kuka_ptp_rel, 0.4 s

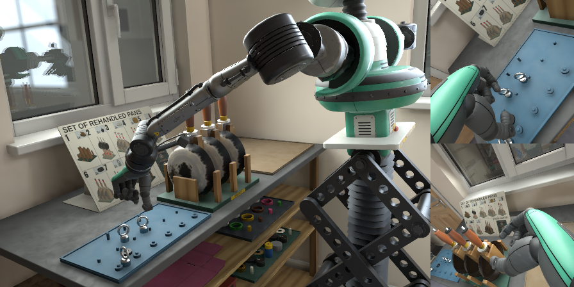R joints 76 105 -71 137 131 -25 31, 389 -183 383, 1 88 -47, 100 -2 0, 21, tips 14 22 125, 15 72 126, 6 43 74, -10 40 66, -22 39 59. L joints 48 101 -75 96 128 -29 -51, 390 521 112, -1 1 -100, -94 35 1, 23, tips 17 -21 106, 16 -73 108, 6 -44 74, -10 -40 66, -21 -39 60. Torso joints 288. Base. Camera -275 1145 490, 55 -80 -25, -83 -56 -6

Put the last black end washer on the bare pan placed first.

R: PTP_REL {A1 0.10, A2 0.11, A3 -0.14, A4 0.00, A5 0.24, A6 -0.03, A7 -0.27}
L: PTP_REL {A1 1.37, A2 -6.28, A3 -7.40, A4 -13.18, A5 16.26, A6 -1.68, A7 -20.42}
L: GRIP(22.6)
